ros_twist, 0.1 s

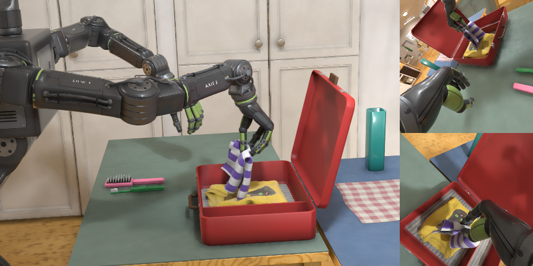R 624 -34 160, -33 1 -95, 92 21 -32, 3, tips 10 32 125, 22 48 125, 6 52 127, -13 49 122, -27 49 109. L 457 256 145, 8 -1 -100, -75 66 -6, 30, tips 15 -24 124, 21 -69 125, 4 -70 125, -12 -70 122, -28 -72 109. Base. Camera 456 -1635 672, 2 96 -28, 100 -4 -5

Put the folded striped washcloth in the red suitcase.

right_twist: {linear: {x: 0.019, y: 0.002, z: -0.030}, angular: {x: 0.00, y: 0.00, z: 0.00}}
right_gripper: {position: 0.000}
right_thumb: {thumb_x: 0.000, thumb_y: 0.000, thumb_z: 0.000}
right_index: {index_x: 0.000, index_y: 0.000, index_z: 0.000}
right_middle: {middle_x: 0.000, middle_y: 0.000, middle_z: 0.000}
right_ring: {ring_x: 0.000, ring_y: 0.000, ring_z: 0.000}
right_little: {little_x: 0.000, little_y: 0.000, little_z: 0.000}
left_twist: {linear: {x: 0.000, y: 0.000, z: 0.000}, angular: {x: 0.00, y: 0.00, z: 0.00}}
left_gripper: {position: 0.030}
left_thumb: {thumb_x: 0.000, thumb_y: 0.000, thumb_z: 0.000}
left_index: {index_x: 0.000, index_y: 0.000, index_z: 0.000}
left_middle: {middle_x: 0.000, middle_y: 0.000, middle_z: 0.000}
left_ring: {ring_x: 0.000, ring_y: 0.000, ring_z: 0.000}
left_little: {little_x: 0.000, little_y: 0.000, little_z: 0.000}
cmd_vel: {linear: {x: 0.000, y: 0.000}, angular: {z: 0.00}}
